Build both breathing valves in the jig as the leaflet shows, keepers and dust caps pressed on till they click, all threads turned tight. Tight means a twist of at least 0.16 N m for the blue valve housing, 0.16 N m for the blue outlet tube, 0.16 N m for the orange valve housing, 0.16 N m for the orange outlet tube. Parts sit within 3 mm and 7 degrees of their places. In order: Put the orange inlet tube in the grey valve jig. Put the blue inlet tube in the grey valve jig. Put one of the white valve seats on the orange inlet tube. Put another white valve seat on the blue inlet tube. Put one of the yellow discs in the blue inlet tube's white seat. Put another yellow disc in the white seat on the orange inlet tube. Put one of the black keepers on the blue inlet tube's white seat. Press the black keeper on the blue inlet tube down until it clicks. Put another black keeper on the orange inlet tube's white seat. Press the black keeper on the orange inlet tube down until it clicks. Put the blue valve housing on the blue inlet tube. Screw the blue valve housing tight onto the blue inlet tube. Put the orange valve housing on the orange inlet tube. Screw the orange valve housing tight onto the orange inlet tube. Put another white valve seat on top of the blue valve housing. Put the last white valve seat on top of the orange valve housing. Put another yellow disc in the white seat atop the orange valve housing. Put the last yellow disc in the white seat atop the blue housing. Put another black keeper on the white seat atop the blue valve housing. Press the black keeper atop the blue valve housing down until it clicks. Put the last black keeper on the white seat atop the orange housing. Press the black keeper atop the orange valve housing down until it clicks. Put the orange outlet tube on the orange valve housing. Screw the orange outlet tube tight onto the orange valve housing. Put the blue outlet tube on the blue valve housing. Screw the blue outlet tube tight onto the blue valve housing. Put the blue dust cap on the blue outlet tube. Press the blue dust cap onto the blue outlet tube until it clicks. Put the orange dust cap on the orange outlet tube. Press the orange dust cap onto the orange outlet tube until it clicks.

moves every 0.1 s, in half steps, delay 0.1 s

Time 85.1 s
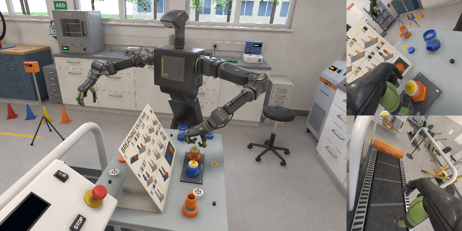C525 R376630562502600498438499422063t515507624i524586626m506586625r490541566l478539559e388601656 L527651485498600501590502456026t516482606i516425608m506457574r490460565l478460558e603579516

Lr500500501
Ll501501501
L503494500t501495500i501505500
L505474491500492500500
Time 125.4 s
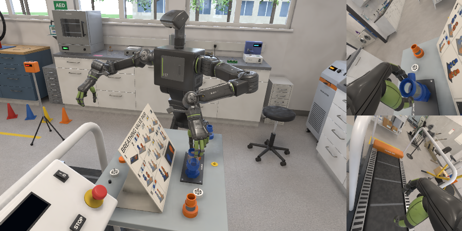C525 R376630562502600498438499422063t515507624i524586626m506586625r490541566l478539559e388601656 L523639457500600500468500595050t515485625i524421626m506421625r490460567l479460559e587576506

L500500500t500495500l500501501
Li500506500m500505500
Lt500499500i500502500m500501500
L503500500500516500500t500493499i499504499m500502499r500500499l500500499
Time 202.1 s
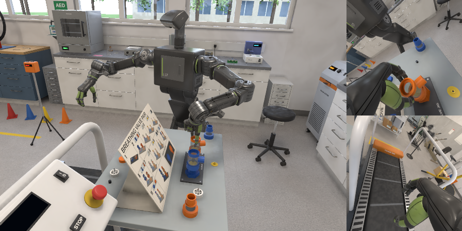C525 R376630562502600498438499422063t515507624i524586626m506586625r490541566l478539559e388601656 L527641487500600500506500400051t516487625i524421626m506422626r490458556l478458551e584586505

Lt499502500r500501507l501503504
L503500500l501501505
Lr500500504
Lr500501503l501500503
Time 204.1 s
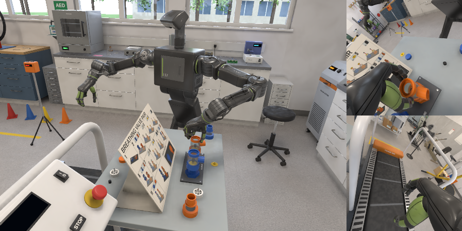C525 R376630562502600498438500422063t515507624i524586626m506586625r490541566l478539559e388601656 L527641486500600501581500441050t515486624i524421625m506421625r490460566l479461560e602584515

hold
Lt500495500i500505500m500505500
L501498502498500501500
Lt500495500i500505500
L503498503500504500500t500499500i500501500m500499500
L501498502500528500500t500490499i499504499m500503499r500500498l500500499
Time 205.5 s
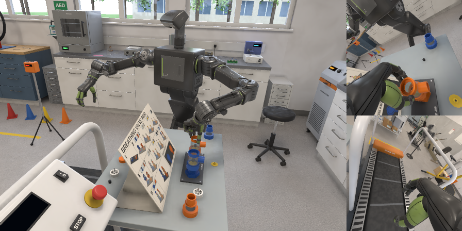C525 R376630562502600498438500422063t515507624i524586626m506586625r490541566l478539559e388601656 L527641486499600500525500403041t519482625i523424626m506428625r490460560l479461554e587586507

L503498503t495475494i499514497r500499497l500499498
hold
hold
L503498503500502500500t495481496i500510498m500506498
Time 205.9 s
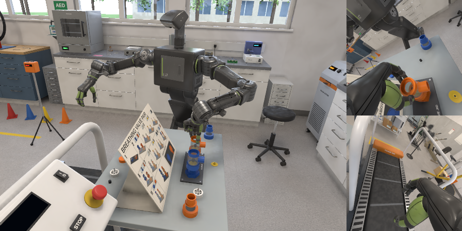C525 R376630562502600498438500422063t515507624i524586626m506586625r490541566l478539559e388601656 L527641487500600500520500402042t518483624i523424625m505428624r490459557l479460552e587586506

Lt498494499i500504499m500502499
Lt500501500i500499500m500499500r500500501
Lt500503500i500497500m500497500
Lt500504500i500495500m500495500
Lt498504500i500494500m501492500r500501503l500500503
Lt497503500i500497500m501494501r500502503l500501503
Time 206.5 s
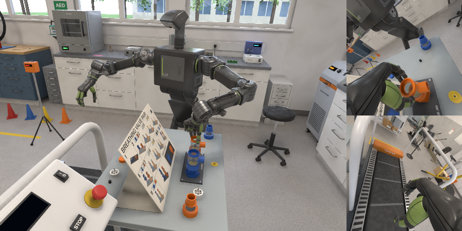C525 R376630562502600498438499422063t515507624i524586626m506586625r490541566l478539559e388601656 L527641487500600500519500402051t518487624i523420625m505423625r490459559l479460553e586586506

Lt497501500r500501506
Lt498499500l501502503
hold
Lr500500502l501501503
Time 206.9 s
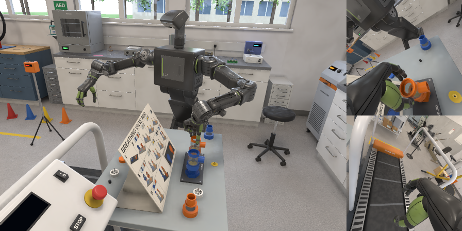C525 R376630562502600498438500422063t515507624i524586626m506586625r490541566l478539559e388601656 L527641487500600500519500402054t515487625i523418625m506419625r491460565l479462557e586586506

Ll500500502
Lr499499501
hold
L501490502l500499501
L501480502
L501478502e496488495
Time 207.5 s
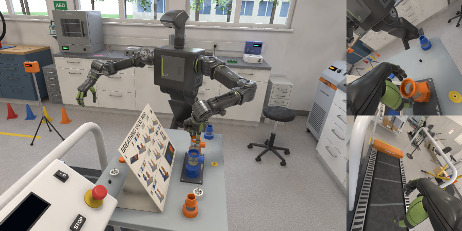C525 R376630562502600498438500422063t515507624i524586626m506586625r490541566l478539559e388601656 L527639487500600500519500402054t515487625i523418625m506419625r490460566l479461559e587586506

L501480502e496488495
L501488502
hold
hold
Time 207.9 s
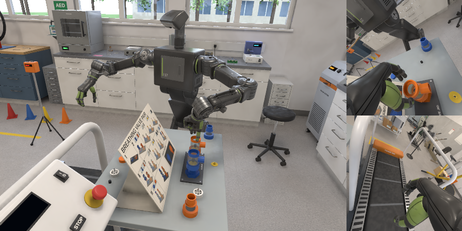C525 R376630562502600498438500422063t515507624i524586626m506586625r490541566l478539559e388601656 L527637487500600500519500402054t515487625i523418625m506419625r490460566l479461559e587584506

L500472497500496500500
L501446489500490500500t500502500i501498500m500497500
L502450467500470500500
L501472445500452500500t500502500m500498500
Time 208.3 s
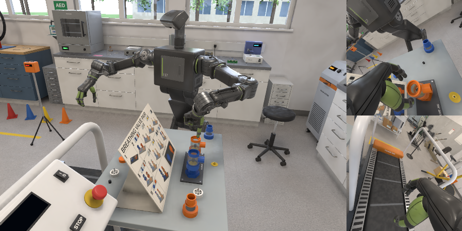C525 R376630562502600498438499422063t515507624i524586626m506586625r490541566l478539559e388601656 L527629483500600500530500405056t515488625i524417625m506417625r490460566l479461559e587582506

L502492433499444498500
L502504433499442498500
L502508433500442500500e497496500
L504508435498442501500
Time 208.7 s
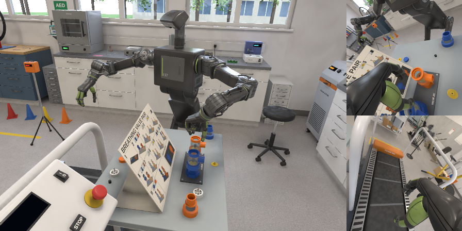C525 R376630562502600498438500422063t515507624i524586626m506586625r490541566l478539559e388601656 L527629468500600501568500426058t515489625i524417625m506417625r490460566l479461559e586581506

L502508436497442500500
L502510436497442500500
L501508435497442500500
L502508433497442500500
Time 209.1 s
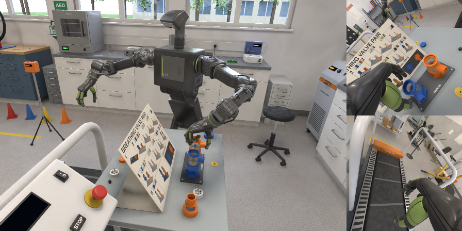C525 R376630562502600498438499422063t515507624i524586626m506586625r490541566l478539559e388601656 L527631453500600500593500462058t515489625i524417625m506417625r490460566l479461559e585582505

L502508433497442500500
L501508435498442501500
L501508435497442500500e486496493
L502510436499442498500e484492493
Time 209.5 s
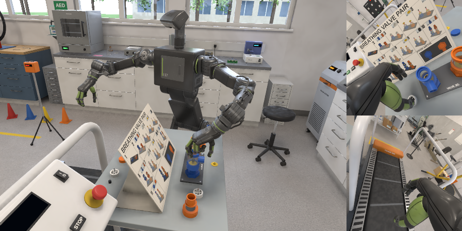C525 R376630562502600498438499422063t515507624i524586626m506586625r490541566l478539559e388601656 L528634438500600501600500506058t515489625i524417625m506417625r490460566l479461559e583582504

L502520436497442500500
L501538438497444500500
L501564450497456500500
L499584464497468500500
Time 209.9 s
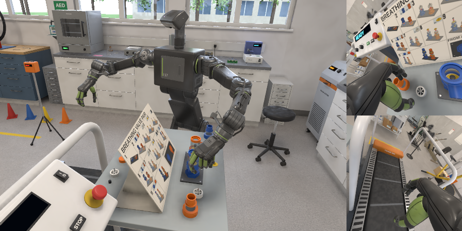C525 R376630562502600498438499422063t515507624i524586626m506586625r490541566l478539559e388601656 L528642425500600500590500545058t515489625i524417625m506417625r490460566l479461559e577585503

L500580482499482498500
L501560494
L500530503
hold
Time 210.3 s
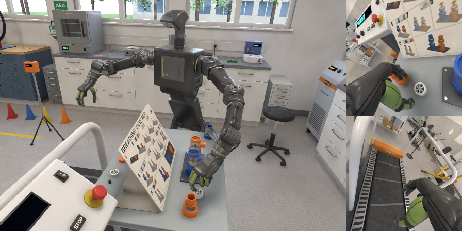C525 R376630562502600498438500422063t515507624i524586626m506586625r490541566l478539559e388601656 L528656422500600501586499552058t515489625i524417625m506417625r490460566l479461559e571592502

hold
hold
hold
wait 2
L498496501
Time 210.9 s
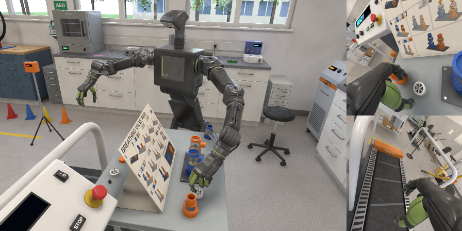C525 R376630562502600498438500422063t515507624i524586626m506586625r490541566l478539559e388601656 L528656422500600500586500552058t515489625i524417625m506417625r490460566l479461559e571592502

hold
hold
hold
L496516514
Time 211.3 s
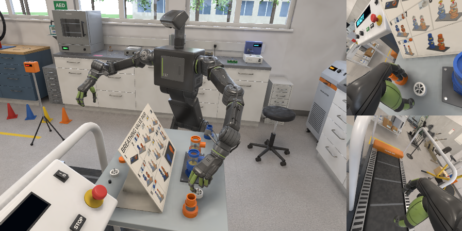C525 R376630562502600498438500422063t515507624i524586626m506586625r490541566l478539559e388601656 L527656422500600500586500552058t515489625i524417625m506417625r490460566l479461559e571592502

L491532523t500495500i500505500m500505500
L494540521
L496538514498498501500t500495500i500505500m500505500
L496536508t500494499i499503500m500503499
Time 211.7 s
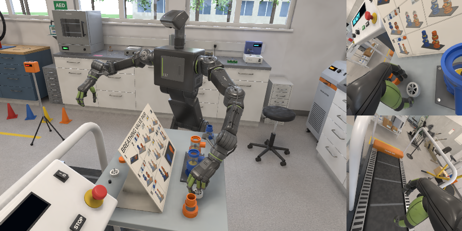C525 R376630562502600498438500422063t515507624i524586626m506586625r490541566l478539559e388601656 L526664426500600500585500552049t515485625i524421625m506421625r490460566l479461559e573596504

L501530504t500500499i500501500m500501500
L501516502t500491499i499505500m500505499r500500499l500500499
Lt500502500i500501500m500500501r501500500l500500501
Lt500502501i500499500m500499500
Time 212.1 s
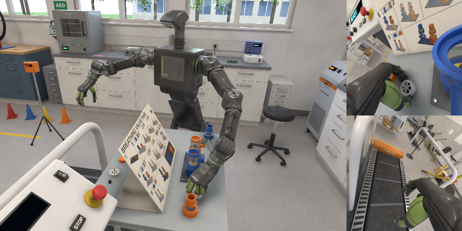C525 R376630562502600498438500422063t515507624i524586626m506586625r490541566l478539559e388601656 L525669426500600500585500552039t515479624i523425625m506425625r490460565l479461559e571598504

Lt500498501i500505500m500504500r500500501l500500501
Li500505500
Lm500505500
Lt500499500i501500500m500505500
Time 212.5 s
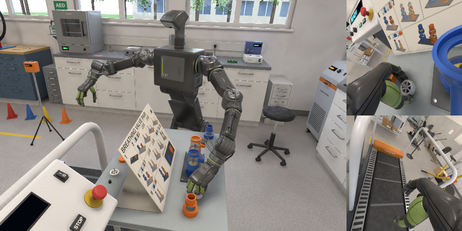C525 R376630562502600498438500422063t515507624i524586626m506586625r490541566l478539559e388601656 L525669426500600500585500552037t515480625i524428625m506428625r490460566l478461560e571598504

Lt500493498i500503499m500502499r500500499l501500499
Lt501482496i499508499m500507498r500500497l501500497
Lt502473492i498512497m500510496
Lt502476493r500500497l501500497
Lt502476493i498513497m499513496r500500497l501500497
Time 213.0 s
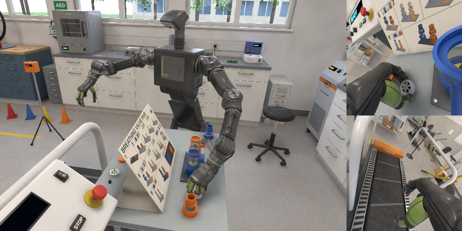C525 R376630562502600498438500422063t515507624i524586626m506586625r490541566l478539559e388601656 L525669426500600500585500552033t515477624i524429625m506428625r490460564l479461557e571598504

Lt502476493i499514497
Lt502475493r500500497l500500498
Lr500500497l500500498
Lt502474492l500500498
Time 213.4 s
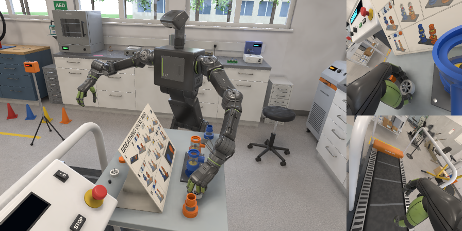C525 R376630562502600498438500422063t515507624i524586626m506586625r490541566l478539559e388601656 L525669426500600500585500552033t515477624i525429625m505429625r490460560l479461555e571598504

L501494502r500499497l500499498
L501472502t503474492
L500446503l500499499e521466494
L501420504
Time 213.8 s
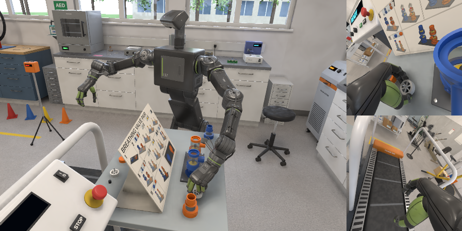C525 R376630562502600498438500422063t515507624i524586626m506586625r490541566l478539559e388601656 L525665426500600500585500552033t515477624i525429625m505429625r490459557l479460552e574595504

L501400504i497514496r500499499l500499499
L502394509501502502500
L500396518501504502500
L497412544500508500500r499498499
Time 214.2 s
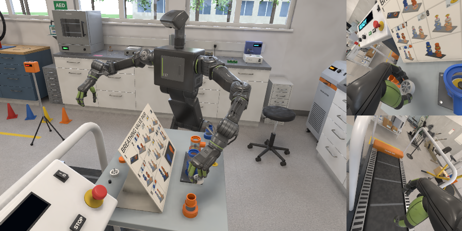C525 R376630562502600498438500422063t515507624i524586626m506586625r490541566l478539559e388601656 L525644427499600500586501551033t515477624i524429625m505429625r490458556l478459551e582584504

L496430571502512499500e560460523
L495452592503516500500t504473491m501513495
L493470599501518502500
L495494582500516500500
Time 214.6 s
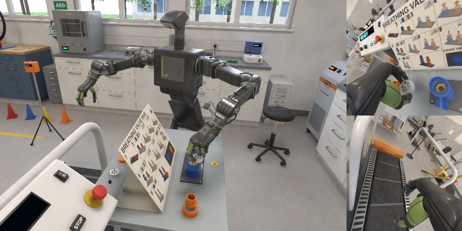C525 R376629562502600498438499422063t515507624i524586626m506586625r490541566l478539559e388602656 L524630445500600499591500541033t515477624i524429625m506429625r490457556l478459551e596578511

L496514555500510500500
L497516528503506500500
hold
hold
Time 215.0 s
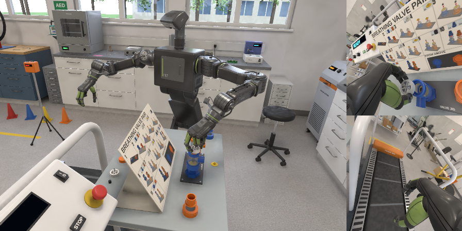C525 R376630562502600498438500422063t515507624i524586626m506586625r490541566l478539559e388602656 L524632453500600500593500536033t516477624i524429625m506429625r490457556l478459551e600579513

hold
L499504514496500501500t502473491i498515496
L499510524492500499500
L501514523490500498500
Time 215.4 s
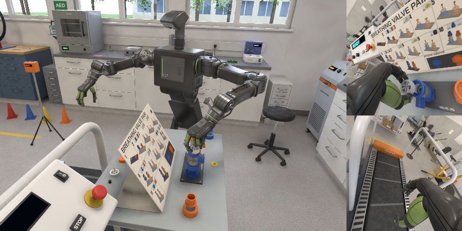C525 R376630562502600498438500422063t515507624i524586626m506586625r490541566l478539559e388602656 L523633454500600498593501536033t516477624i524429625m506429625r490457556l478459551e601579514

L500512516493500498500
L499510508496500498500
L499508506
L499504506
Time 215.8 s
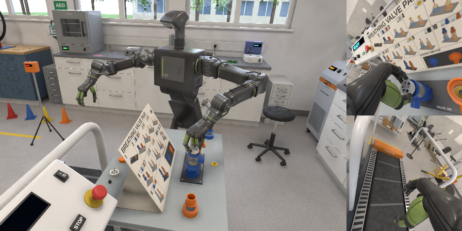C525 R376630562502600498438499422063t515507624i524586626m506586625r490541566l478539559e388602656 L523636457502600493593501536033t515477624i524429625m506429625r490457556l478459551e603579515

L501500504
L501500502505500503500
L502502499512500505500
L503506497512500505500
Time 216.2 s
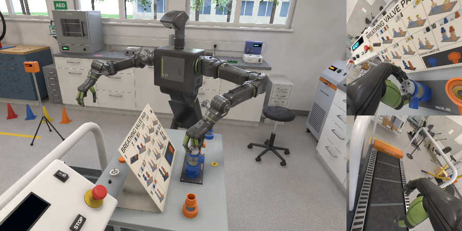C525 R376630562502600498438499422063t515507624i524586626m506586625r490541566l478539559e388602656 L523637457500600496593501536033t515477624i524429625m506429625r490457556l478459551e602580515

L502510499508500504500
L500512500
L503516503
hold
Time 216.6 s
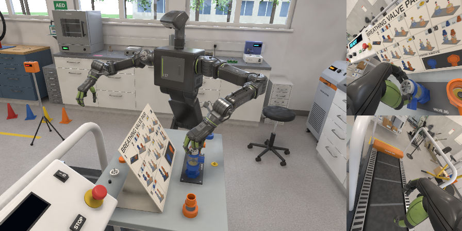C525 R376630562502600498438499422063t515507624i524586626m506586625r490541566l478539559e388602656 L523638456497600501593502536033t515477624i524430625m506430624r490457556l478459551e601581514

hold
hold
L503506503
L503498503t501478495i498511498m500509498
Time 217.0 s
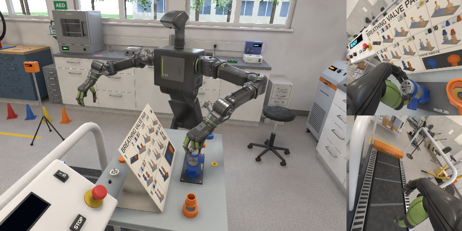C525 R376630562502600498438499422063t515507624i524586626m506586625r490541566l478539559e388602656 L523638457498600501593502536033t515477624i524430625m506430624r490457556l478459551e601581514

Lt500493499i499504500m500503500
Lt500501500i500499500m500499500
L503498503t500503500i500497500m500497500
Lt500504500i500495500m500496500
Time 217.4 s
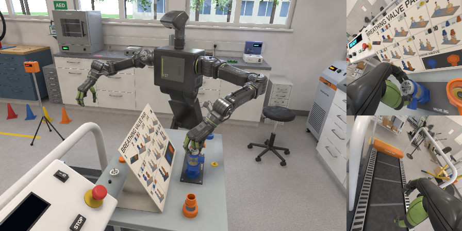C525 R376630562502600498438499422063t515507624i524586626m506586625r490541566l478539559e388602656 L523638457498600501593501536037t515480624i524428625m506429624r490457556l478459551e601581514

hold
Lm500497500
hold
L500496503t501505500i500496500m500493501r500501502l500501502
L500478503t500504500m500495501r500502504l500501503
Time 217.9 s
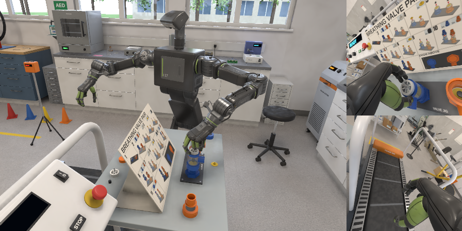C525 R376630562502600498438500422063t515507624i524586626m506586625r490541566l478539559e388602656 L523638457498600501593501536044t515483624i524424626m506425624r490457556l478459551e601581514

L501460502t500503500i500496500r501503505
L501456502r500501506l501501506
L501464502r500500504e497486497
L501478502r500500504e499488498
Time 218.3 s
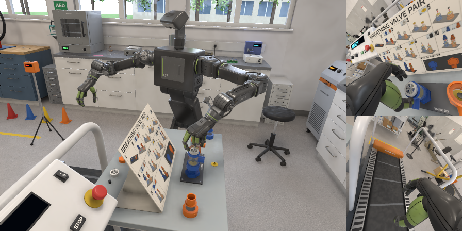C525 R376630562502600498438500422063t515507624i524586626m506586625r490541566l478539559e388602656 L523631457498600501593501536052t515487624i524420626m506420625r490460562l478460556e602578515

hold
L501498502r500500502l500500501
hold
Lr500500501
hold
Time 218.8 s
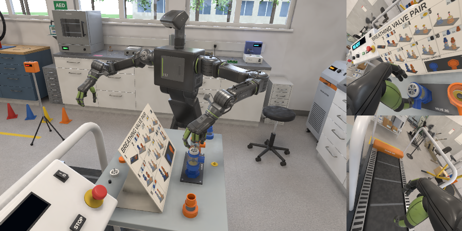C525 R376630562502600498438500422063t515507624i524586626m506586625r490541566l478539559e388601656 L523629457498600501593501536052t515487624i524420626m506420625r490459566l478460559e602578515

R508492506500494500500 L501490502
R520480518501484502500 L500476503
R531472529501474502500 L500466503499500498500
R542472538503466503500 L501464502497500497500
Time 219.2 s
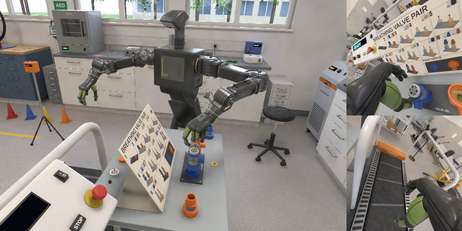C525 R380626565502600499447500415063t515507624i524586626m506586625r490541566l478539559e388596661 L523625457499600501593501536052t515487624i524420626m506420625r490460566l478460559e602577515

R542478538503466503500 L501470502497500497500
R533484527501472502500
R520490515500484500500
R508494506500494500500
